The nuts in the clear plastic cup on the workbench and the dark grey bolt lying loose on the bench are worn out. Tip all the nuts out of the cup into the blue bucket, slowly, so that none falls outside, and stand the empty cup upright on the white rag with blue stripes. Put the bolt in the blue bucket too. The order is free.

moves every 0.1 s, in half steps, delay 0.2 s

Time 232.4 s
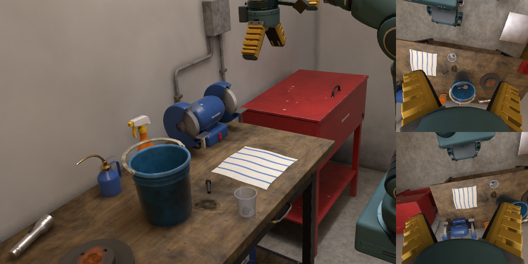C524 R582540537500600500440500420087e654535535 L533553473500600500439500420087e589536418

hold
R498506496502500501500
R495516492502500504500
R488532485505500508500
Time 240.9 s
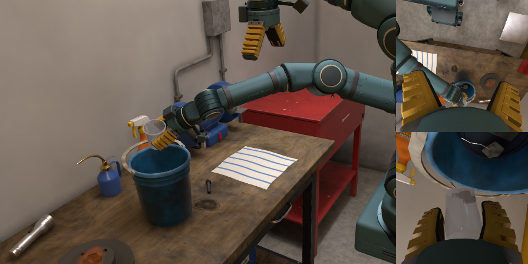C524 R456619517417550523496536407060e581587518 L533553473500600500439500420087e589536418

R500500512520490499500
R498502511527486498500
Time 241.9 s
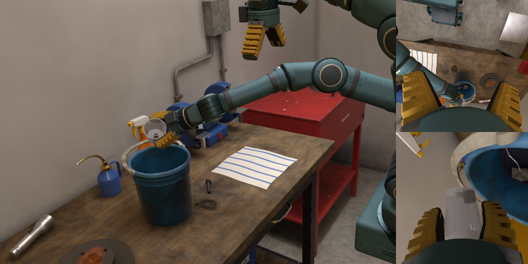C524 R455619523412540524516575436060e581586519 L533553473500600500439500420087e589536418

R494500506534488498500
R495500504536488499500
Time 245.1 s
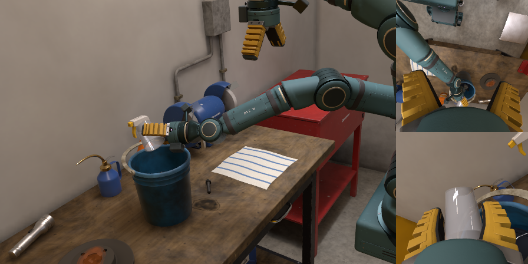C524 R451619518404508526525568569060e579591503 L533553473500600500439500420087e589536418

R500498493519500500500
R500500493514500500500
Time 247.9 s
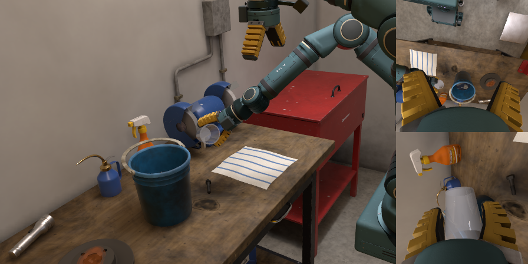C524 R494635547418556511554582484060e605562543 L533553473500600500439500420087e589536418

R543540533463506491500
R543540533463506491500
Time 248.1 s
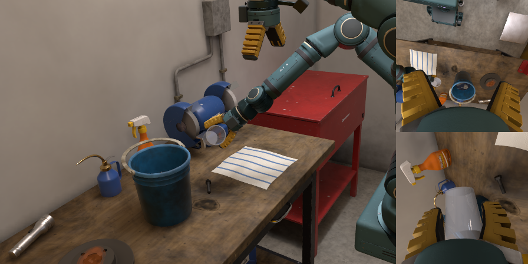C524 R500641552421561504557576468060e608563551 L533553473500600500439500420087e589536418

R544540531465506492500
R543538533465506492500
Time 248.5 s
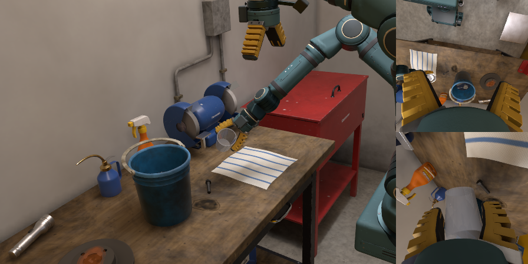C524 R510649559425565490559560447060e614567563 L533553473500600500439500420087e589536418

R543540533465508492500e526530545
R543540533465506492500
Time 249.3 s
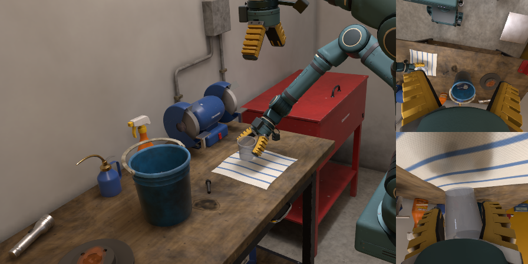C524 R529667574432562462557514419060e623578579 L533553473500600500439500420087e589536418

R514538511488502497500
R505530503
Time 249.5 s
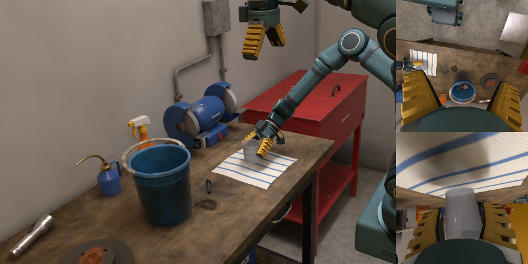C524 R533671576432560457556503417060e624582582 L533553473500600500439500420087e589536418

R500516500
hold
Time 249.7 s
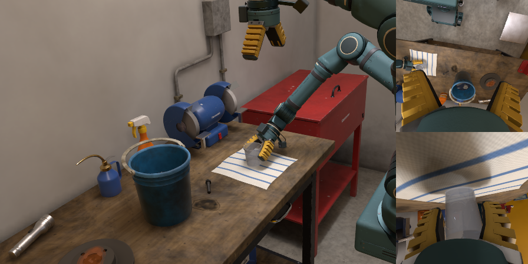C524 R534676577433559455556500417060e624586584 L533553473500600500439500420087e589536418

hold
R500502500
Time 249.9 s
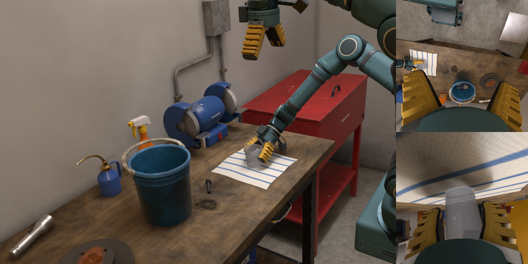C524 R534677577433559455555500417060e624587584 L533553473500600500439500420087e589536418

R500502500500500500520
hold
hold
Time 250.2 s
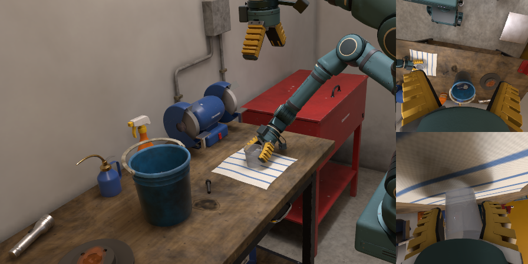C524 R534677577433559455556500417060e624587584 L533553473500600500439500420087e589536418

hold
hold
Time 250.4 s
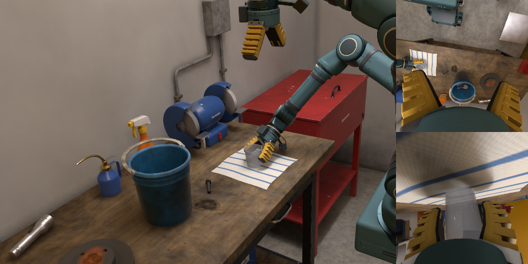C524 R534677577433559455555500417063e624587584 L533553473500600500439500420087e589536418

hold
R502498501
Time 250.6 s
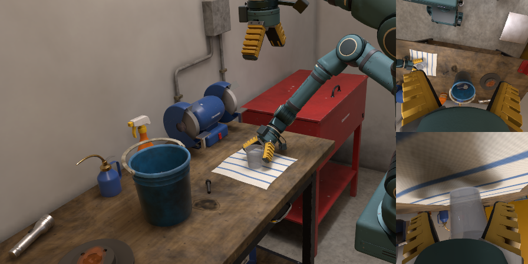C524 R534677577433559455555500417081e624587584 L533553473500600500439500420087e589536418

R507494504e511498505
R515488510
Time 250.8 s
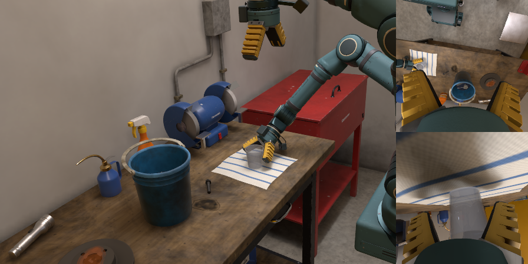C524 R534677577433559455555500417081e624587584 L533553473500600500439500420087e589536418

R529476518
R540464526
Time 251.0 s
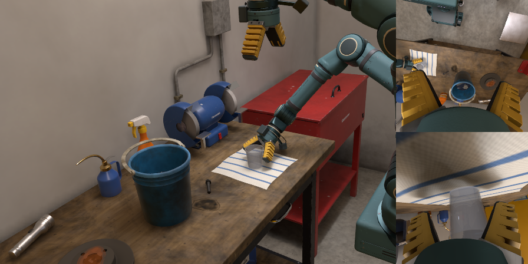C524 R535676578433559455555500417081e625587585 L533553473500600500439500420087e589536418

R552454534
R559450538
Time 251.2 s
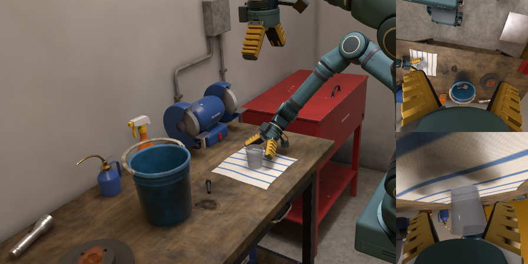C524 R537674580433559455555500417081e627585585 L533553473500600500439500420087e589536418

R554452535
R545462529
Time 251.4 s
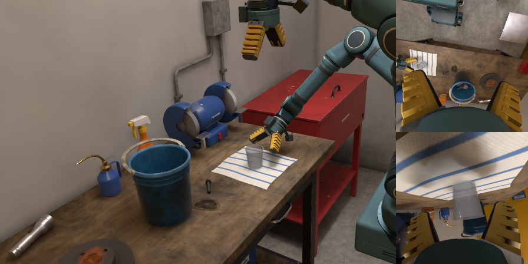C524 R543669584433559455555500417081e632580584 L533553473500600500439500420087e589536418

R532474521
R519484512
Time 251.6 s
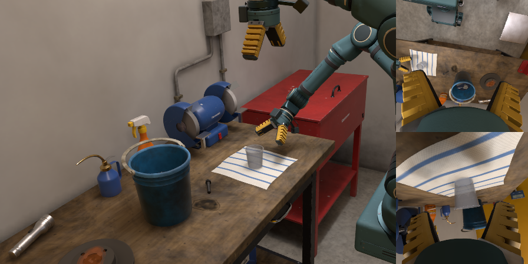C524 R549663588433559455555500417081e637575583 L533553473500600500439500420087e589536418

R508492505
hold
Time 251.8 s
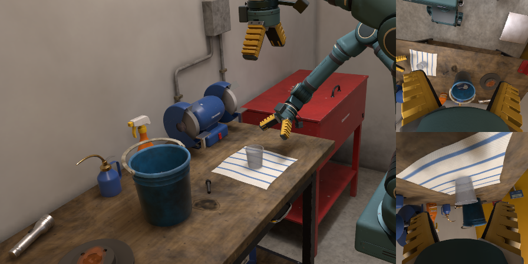C524 R553660590433559455555500417081e639573583 L533553473500600500439500420087e589536418

hold
hold
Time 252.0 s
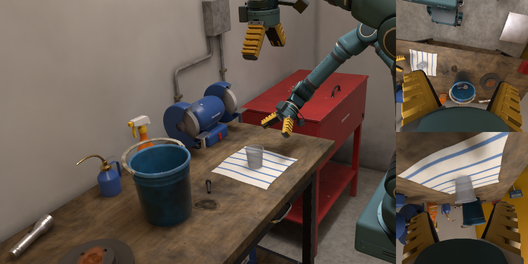C524 R554659591433559455555500417081e640572582 L533553473500600500439500420087e589536418

L497510505500502500460
L491520513500506500460
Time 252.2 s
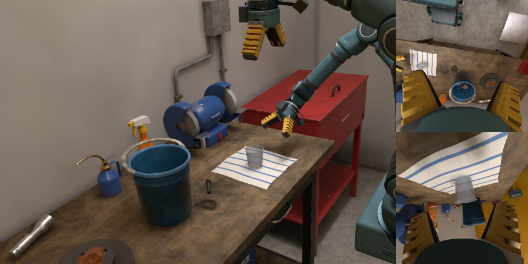C524 R554659591433559455555500417081e640572582 L533553473500600500439500420087e589536418

L484538525500510500460
L477554535500512500500
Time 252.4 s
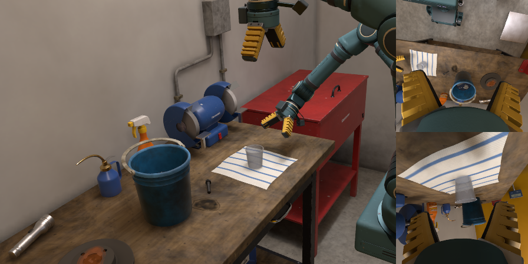C524 R554659591433559455555500417081e640572582 L533555473500600500438500421087e589536418

L471568545500516500460
L466578552500520500473
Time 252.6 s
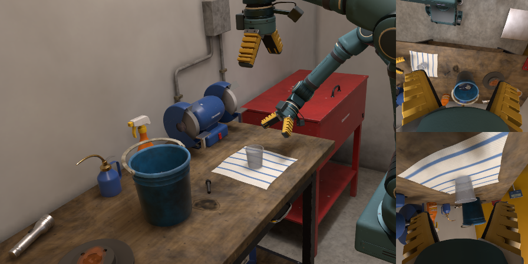C524 R554659591433559455555500417081e640572582 L531559477500600500435500424079e588536419

L466584557500520500500
L466584557502520501500
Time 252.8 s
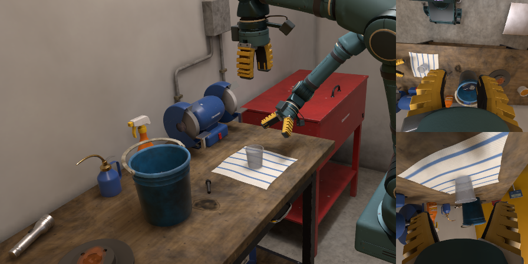C524 R554659591433559455555500417081e640572582 L527568482500600500430500428049e585537422

L465582554502522501500
L465582554502522501500
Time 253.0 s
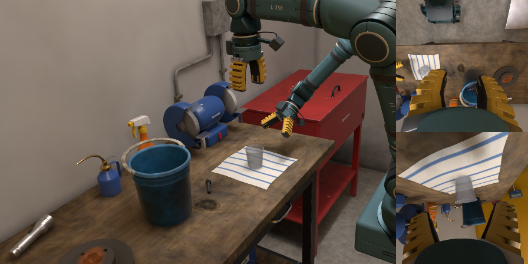C524 R554659591433559455555500417081e640572582 L523577488501600499425500434048e580538425

L466584557502520501500
L466584557500520500500
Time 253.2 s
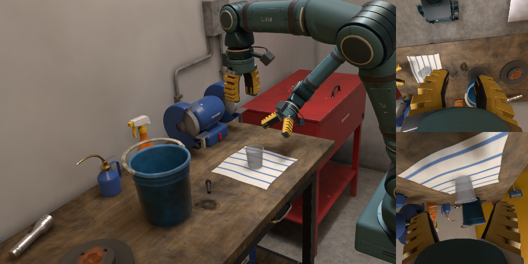C524 R554659591433559455555500417081e640572582 L519586494500600500419500441043e575539429

L466586557500522500500
L463586557502522501500
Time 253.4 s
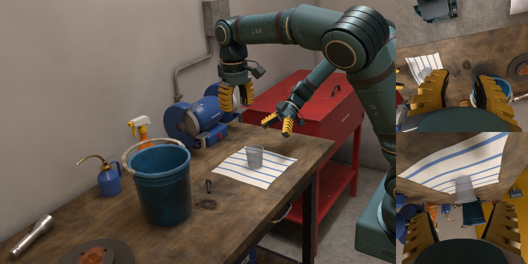C524 R554659591433559455555500417081e640572582 L516596500501600500415500447043e569541433

L464584556502520501500
L464584556501520503500
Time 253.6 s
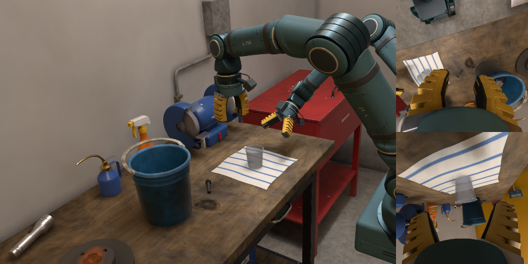C524 R554659591433559455555500417081e640572582 L512605507501600499411500454043e563545439

L464584556501520503500
L463586557502522501500
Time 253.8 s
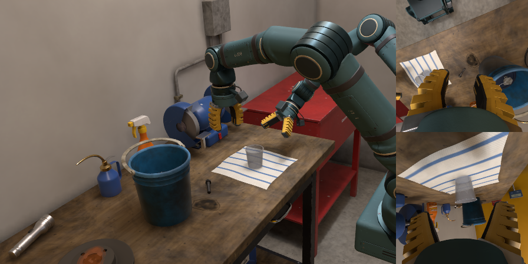C524 R554659591433559455555500417081e640572582 L508614513501600500408501461043e557549444

L464584556502522501500
L464584556500520500500
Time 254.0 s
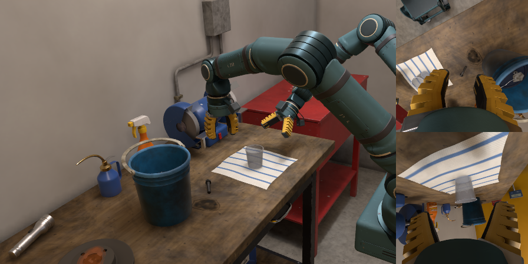C524 R554659591433559455555500417081e640572582 L505622517500600499406500467043e551554450

L464584556500520500500
L465586558502522501500
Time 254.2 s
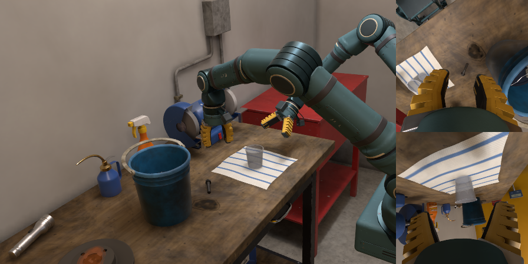C524 R554659591433559455555500417081e640572582 L500633525501600500403500477043e546560456

L464582556501520503500
L465582554501520503500
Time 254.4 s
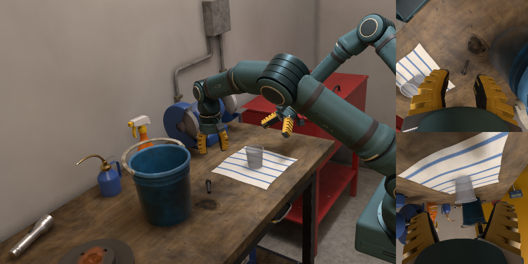C524 R554659591433559455555500417081e640572582 L496643531501600499401501485043e541568463

L473574542502516501500
L482568529502510501500e483560527
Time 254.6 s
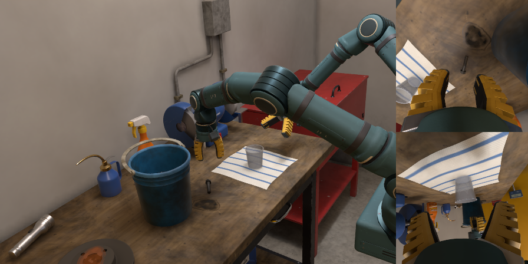C524 R554659591433559455555500417081e640572582 L492652537501600499400500492043e538576469

L491550513502506501500
L495532504
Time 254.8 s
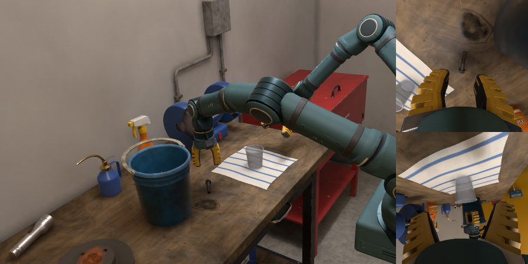C524 R554659591433559455555500417081e640572582 L489660541501600499400501498043e536584475

L499512502
L500504500
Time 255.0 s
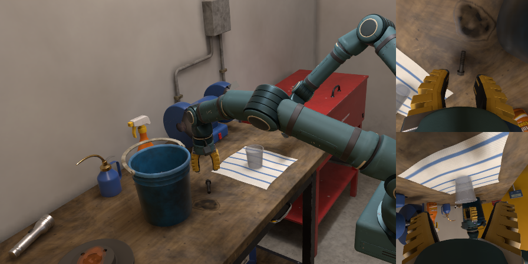C524 R554659591433559455555500417081e640572582 L489665542501600500400501500043e534589476

hold
hold
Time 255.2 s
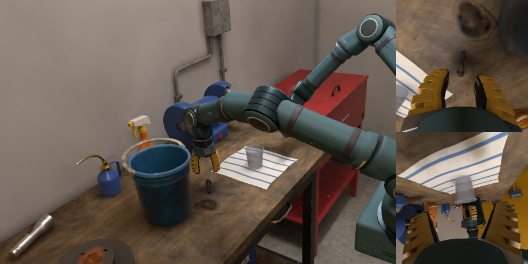C524 R554659591433559455555500417081e640572582 L488666543500600500400500500043e534590477

L500510500
L502524501500498500500
L502544501500496500500
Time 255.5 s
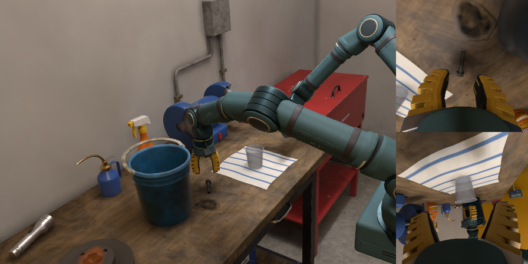C524 R554659591433559455555500417081e640572582 L488666543500600500400500500043e534590477

L502556501500496500500
L502560501
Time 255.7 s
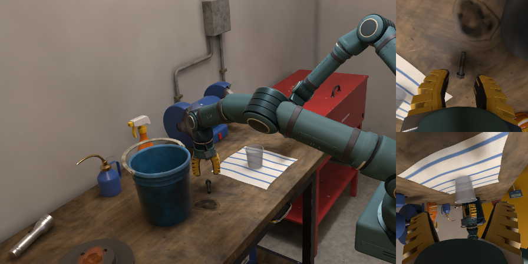C524 R554659591433559455555500417081e640572582 L489670543500600500400500499043e533591477

L501556503500498500500
L501542503
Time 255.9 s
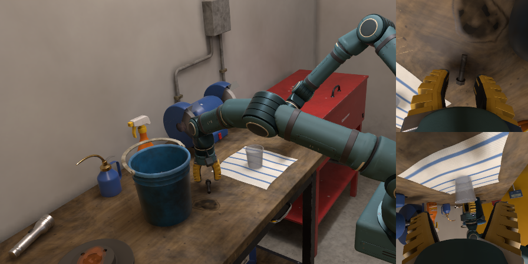C524 R554659591433559455555500417081e640572582 L489676543500600500400500498043e533594478

L500528500
hold
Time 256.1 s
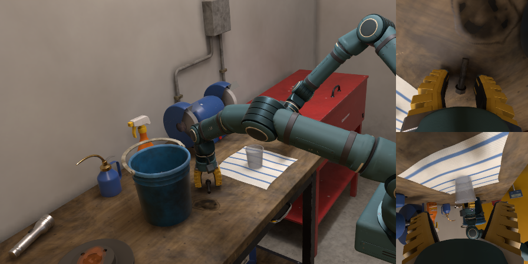C524 R554659591433559455555500417081e640572582 L489682543501600500400501497043e532598479

L501508498
L500508500500500500490
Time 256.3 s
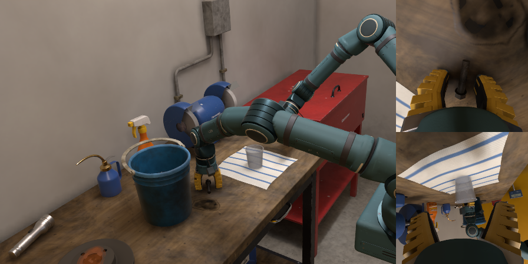C524 R554659591433559455555500417081e640572582 L489684543500600500400500497043e532599480

L500508500500500500490
L500508500500500500490
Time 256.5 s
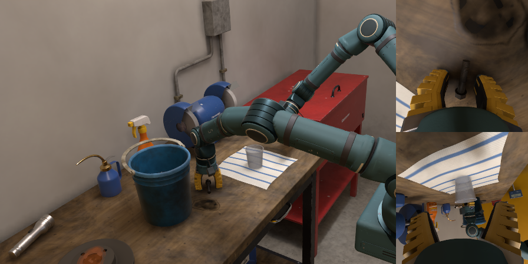C524 R554659591433559455555500417081e640572582 L489684543500600500400500497044e532599480

hold
L500508500500500500490
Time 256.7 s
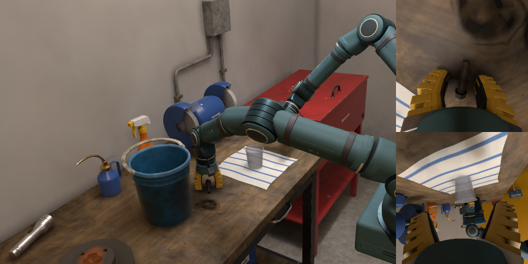C524 R554659591433559455555500417081e640572582 L489684543500600500400500497044e532599480

L498508499500500500490
L498508499500500500490
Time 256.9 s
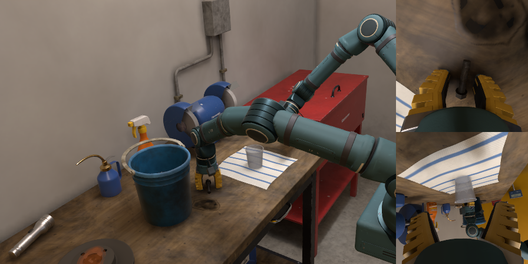C524 R554659591433559455555500417081e640572582 L489684543500600500400500497040e532599480

L498508499500500500490
hold
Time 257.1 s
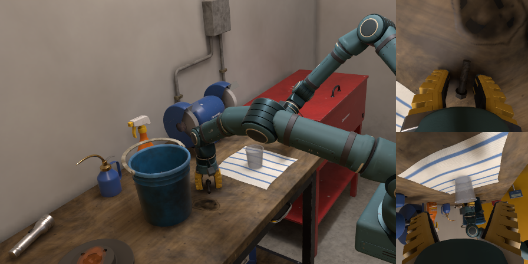C524 R554659591433559455555500417081e640572582 L489684543500600500400500497040e532599480

L496510500499500502475
hold
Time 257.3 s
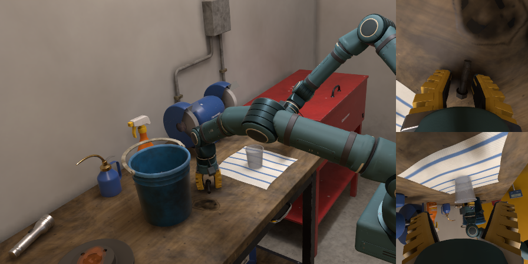C524 R554659591433559455555500417081e640572582 L490684543500600500400500497034e532599480

hold
hold
